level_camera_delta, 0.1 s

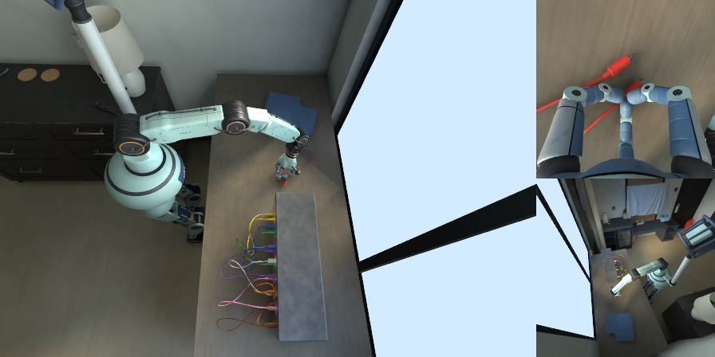R 120 1200 605, -28 88 -38, -96 -24 13, 6, tips 0 -10 132, 10 6 129, -9 6 132. Base. Camera 1208, 4 89 45, 100 -5 0

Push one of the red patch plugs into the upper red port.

R500490500500500500494t500505497i497498499m506495495 B500500500
